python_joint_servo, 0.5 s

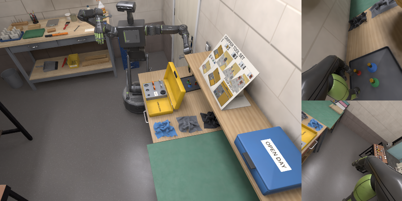R joints -17 134 60 103 -67 82 -131, 406 -212 505, 0 0 -100, 100 0 0, 96, tips 15 -12 123, 21 106 124, 4 106 125, -13 107 122, -28 104 102. L joints 102 88 -115 89 64 -48 46, 450 597 116, 0 0 -100, -84 -54 0, 19, tips 15 -23 124, 15 -71 125, 7 -43 74, -10 -40 66, -22 -39 59. Torso joints 423. Base. Camera 2005 266 1397, -68 -4 -73, 0 100 -6
right.servo_j([-0.293, 2.341, 1.040, 1.793, -1.163, 1.438, -2.293])
right.gripper.move(0.096)
right.move_thumb(0.015, -0.012, 0.123)
right.move_index(0.021, 0.106, 0.124)
right.move_middle(0.004, 0.106, 0.125)
right.move_ring(-0.013, 0.107, 0.122)
right.move_little(-0.028, 0.104, 0.102)
left.servo_j([1.786, 1.543, -2.012, 1.558, 1.122, -0.839, 0.804])
left.gripper.move(0.019)
left.move_thumb(0.015, -0.023, 0.124)
left.move_index(0.015, -0.071, 0.125)
left.move_middle(0.007, -0.043, 0.074)
left.move_ring(-0.010, -0.040, 0.066)
left.move_little(-0.022, -0.039, 0.059)
torso.move(0.423)
base.move(0.000, 0.000, 0.000)

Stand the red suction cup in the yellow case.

right.servo_j([-0.293, 2.334, 1.038, 1.804, -1.167, 1.434, -2.288])
left.servo_j([1.670, 1.330, -2.083, 1.217, 1.255, -0.658, 0.808])
left.move_index(0.015, -0.070, 0.125)
left.move_middle(0.007, -0.043, 0.075)
left.move_little(-0.021, -0.038, 0.059)
torso.move(0.426)
